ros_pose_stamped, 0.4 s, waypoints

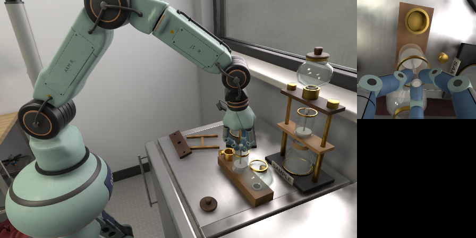R 535 -192 137, 12 2 -99, 94 -33 10, 8, tips 0 -13 146, 10 6 146, -10 6 147. Base. Camera 197 -715 589, 23 85 -48, 94 -32 -11
pose: {position: {x: 0.5351, y: -0.1915, z: 0.1372}, orientation: {x: 0.815, y: 0.577, z: 0.054, w: 0.024}}
gripper: {position: 0.0079}
thumb: {thumb_x: 0.0000, thumb_y: -0.0132, thumb_z: 0.1465}
index: {index_x: 0.0100, index_y: 0.0058, index_z: 0.1462}
middle: {middle_x: -0.0096, middle_y: 0.0055, middle_z: 0.1466}
base: {forward: 0.0000, left: 0.0000, turn_left: 0.000}

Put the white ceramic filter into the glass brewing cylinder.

pose: {position: {x: 0.5346, y: -0.1911, z: 0.1221}, orientation: {x: 0.815, y: 0.577, z: 0.055, w: 0.025}}
gripper: {position: 0.0000}
thumb: {thumb_x: 0.0000, thumb_y: -0.0028, thumb_z: 0.1412}
index: {index_x: -0.0036, index_y: -0.0012, index_z: 0.1383}
middle: {middle_x: 0.0044, middle_y: -0.0027, middle_z: 0.1384}
base: {forward: -0.0001, left: 0.0002, turn_left: 0.000}
